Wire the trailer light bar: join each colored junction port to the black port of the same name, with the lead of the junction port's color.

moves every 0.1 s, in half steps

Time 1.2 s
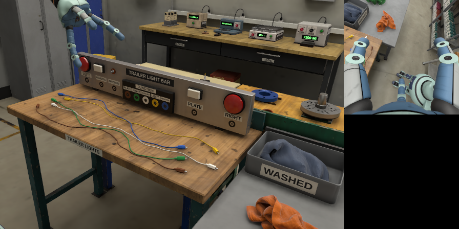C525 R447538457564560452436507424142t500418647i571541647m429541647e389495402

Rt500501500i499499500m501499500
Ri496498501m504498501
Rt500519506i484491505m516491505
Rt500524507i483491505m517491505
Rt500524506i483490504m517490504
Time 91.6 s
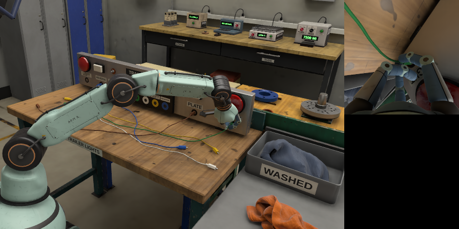C525 R562639537531584545548445569011t500524610i508497638m492498639e457585494

Rt500500502i498505501
hold
hold
Rt500500501i508504500m493504499
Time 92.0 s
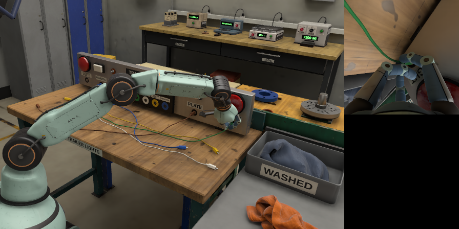C525 R561639536531584545548445569011t500524612i508498639m492499639e457585494

Rt500500498i507504499
hold
Ri507505500m494504499
Ri510506503m493505500
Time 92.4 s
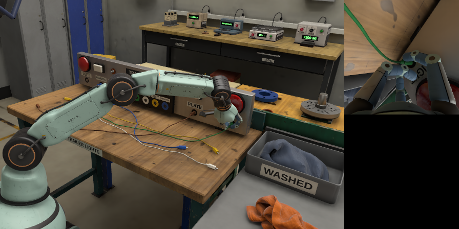C525 R562639537531584545548445569021t500524610i516503638m485503637e457585494

Ri510506504m490507503
Rt500500501i503505504m496505505
Rt500500502i497503503m502503503
Ri495502502m505501502
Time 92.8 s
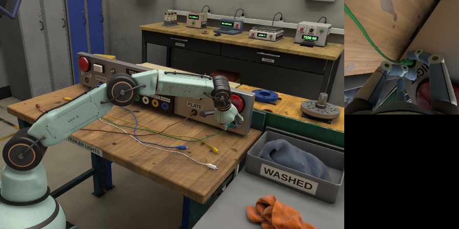C525 R562639537531584545548445569030t500524611i521509643m480509641e457585494

Rt500500503i497501503m504501503
Ri500501503
Rt500500503i501501503m499502503
R499498498m498502503
R490488487
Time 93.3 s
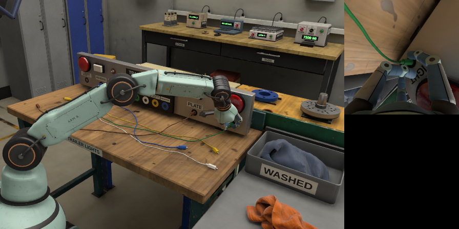C525 R562639537531584545548445569030t500524614i520511647m481511645e457585494

R480474474500502500500
R463464461500510500500
R449464454498520501500
R435476461495534504500
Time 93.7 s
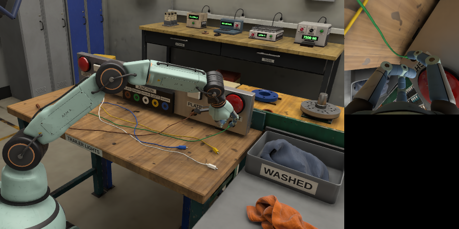C525 R556633530533584543551445566031t500524615i520511647m480512647e447571492

R427490469494548507500
R425498474492554508500
R426500476493556510500
R426500476495556509500
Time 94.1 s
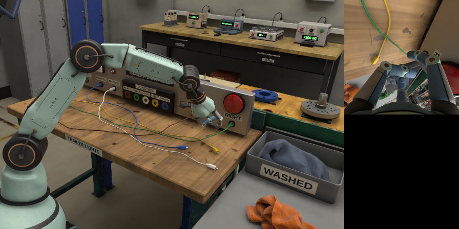C525 R539631522543587524576450542031t500524615i520511647m480512647e428556494

R425502474497554508500
R417506471498552510500
R411512467498548510500
R418516466497536508500
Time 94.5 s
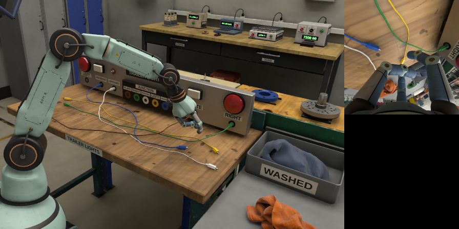C525 R521633515544589506589455510031t500524615i520511647m480512647e413548494

R431520471498524505500
R449518479499514503500
R465514485499508503500
R482508493
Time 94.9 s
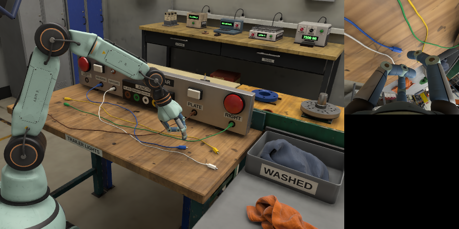C525 R509636510543590500590457498031t500524615i520511647m480512647e405545493

hold
R500500500
hold
hold
hold
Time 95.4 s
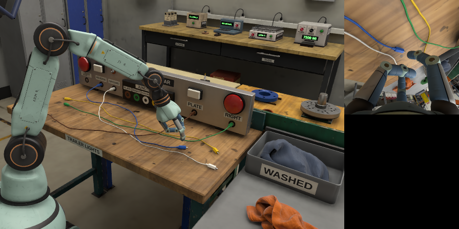C525 R508637510542591499591458498031t500524615i520511647m480512647e404545493

R499516498
R497532499
R497544499
R497544499
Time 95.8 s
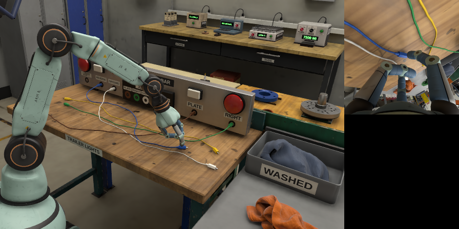C525 R507644509542591499591458498031t500524615i520511647m480512647e406545493

R497536499
R500522500
R500510500
hold
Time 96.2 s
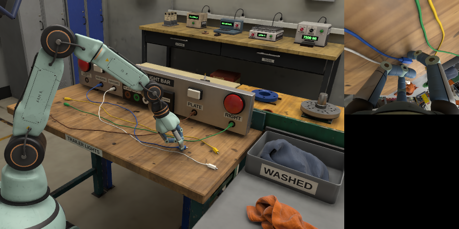C525 R507648509542591499591458498031t500524615i520511647m480512647e409546494

hold
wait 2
Rt500505487i491496499m508495499
Ri485492493m514492493
Ri485492493m514492493
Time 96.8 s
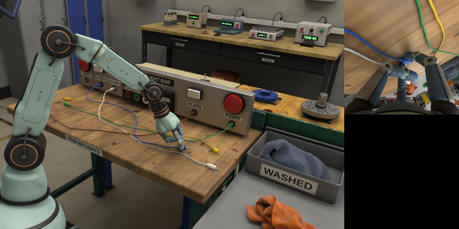C525 R507648509542591499591458498024t500528605i514508646m486508646e409546494

Rt500501497i486492492m514492492
Ri485494491m514494491
Ri485496491m515496491
Ri485498492
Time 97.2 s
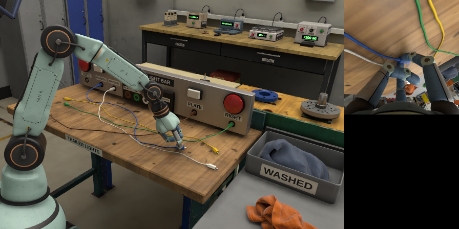C525 R507648509542591499591458498019t500529602i511502643m488503643e409546494

Rm514499493
Rt500499498
Rt500499497i486499493
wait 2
R500482500
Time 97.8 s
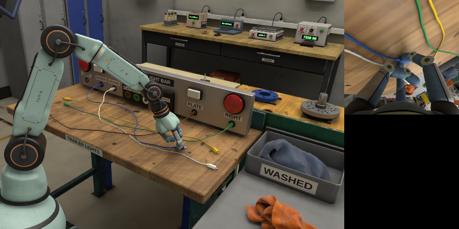C525 R507648509542591499591458498018t500528599i511502643m488503643e409546494

R499462503
R495442513500494500500
R489434529500486500500
R475448563501470502500
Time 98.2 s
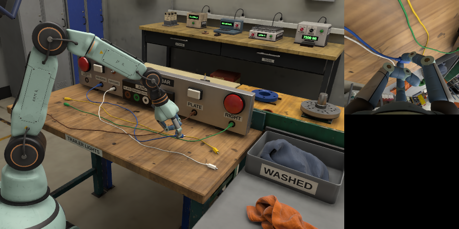C525 R505635514542591503590458506018t500528600i511502643m488503643e403544493

R464466592499454503500
R459478605499448503500
R457484611501448502500
R456488613501446502500
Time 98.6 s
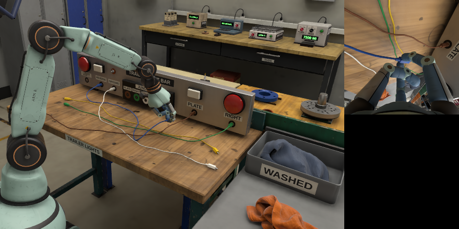C525 R496631538537591517582459539018t500528599i511502643m488503643e399543493

R457488611501446502500
R459488612499446503500
R464490607499448503500
R483494595501458502500
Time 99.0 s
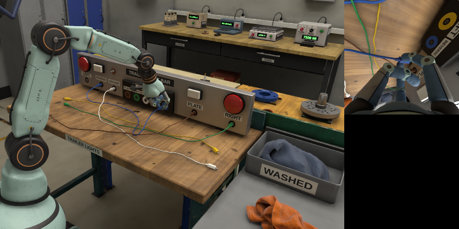C525 R488628561527592528562461568018t500528599i511502643m488503643e401545496

R502496580503470501500
R514498557501480502500
R515500535501488502500
R509500516
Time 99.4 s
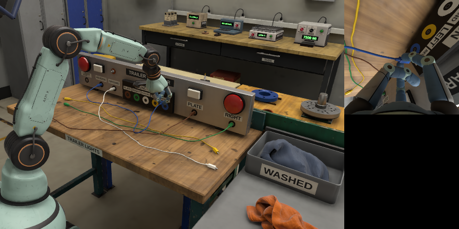C525 R490628572522592531553462576018t500527600i511502643m488503643e408549502

R504500505
hold
hold
hold
R496512506502502499500
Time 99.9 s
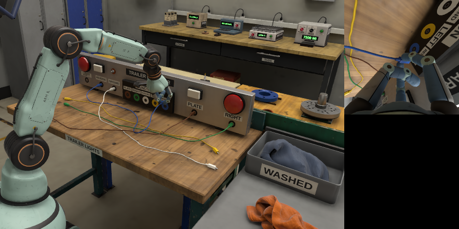C525 R490628572522592532553461575018t500528599i511502643m488503643e409549503

R493526514
R492536521503504497500
R491538524503506497500
R490530517502506499500
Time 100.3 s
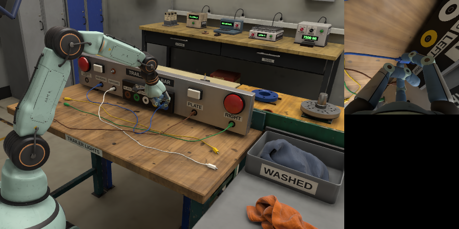C525 R488636577525591533555459573018t500527600i511502643m488503643e409550504

R494518511
R499510507
R502504505
R504500505
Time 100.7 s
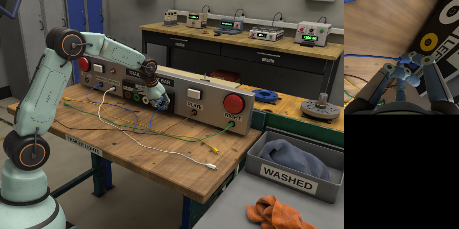C525 R488637579525591533556459572018t500528599i511502643m488503643e410551506

R504498505
R505500507
R505500507502500499500
R506500508503500497500
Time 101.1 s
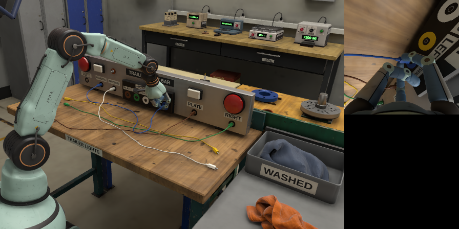C525 R489637580525591533556458572018t500528599i511502642m488503642e411551506

R506500508507500495500
R507500510507500495500
R507500510505502496500
R505500507504500498500
